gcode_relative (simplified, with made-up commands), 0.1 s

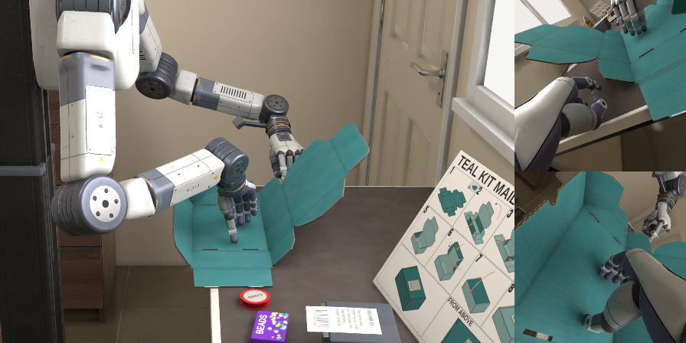R 336 -60 18, 18 0 -98, 9 100 2, 66, tips 15 5 124, 19 85 126, 4 87 125, -13 88 122, -28 90 109. L 474 227 5, 6 -37 -93, -16 91 -38, 0, tips 32 -78 94, 28 -110 122, 5 -40 64, -9 -37 59, -22 -37 54. Base. Camera 240 -1583 720, 9 93 -35, 100 -8 3

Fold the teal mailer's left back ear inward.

T1 G91 G1 X0.0 Y0.0 Z0.0 A0.0 B0.0 C0.0 S65.0
T2 G91 G1 X-7.5 Y-1.4 Z3.5
